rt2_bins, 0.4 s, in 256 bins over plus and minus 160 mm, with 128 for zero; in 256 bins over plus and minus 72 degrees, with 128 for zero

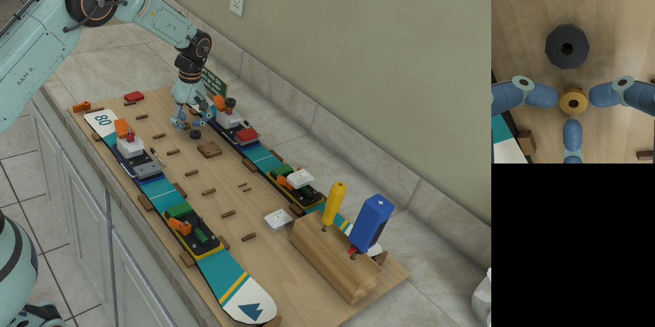R 551 138 25, 0 1 -100, -81 58 1, 32, tips 0 -24 132, 21 12 132, -21 12 132. Base. Camera -25 -763 750, 53 58 -62, 80 -59 13

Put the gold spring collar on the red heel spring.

0 128 128 127 128 128 128 214 128 132 128 125 127 128 131 127 128 128 128 128
